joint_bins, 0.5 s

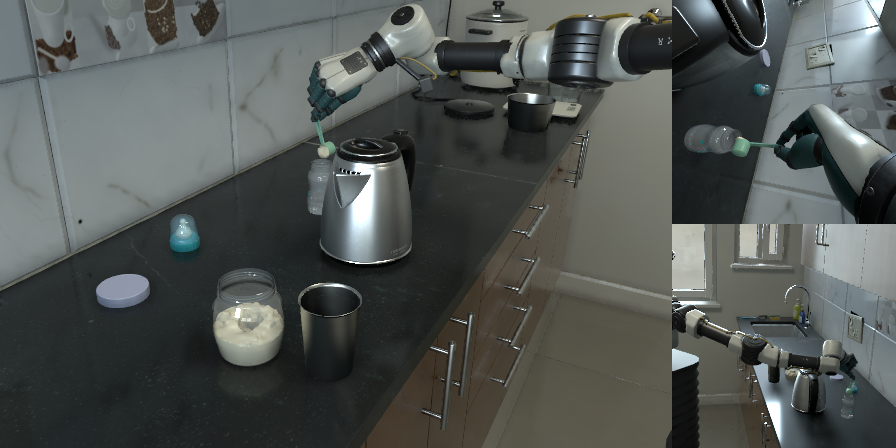R joints 12 76 32 -56 53 61, 402 -787 191, 39 -50 -77, 85 52 9, 0, tips 17 41 124, 18 53 125, 7 45 63, -10 43 56, -22 41 51. Torso joints 380. Camera 685 302 488, -26 -87 -42, -96 28 1

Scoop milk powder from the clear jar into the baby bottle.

157 124 145 41 140 143 0 128 128 128 128 128 128 128 128 128 128 128 128 128 128 128 128
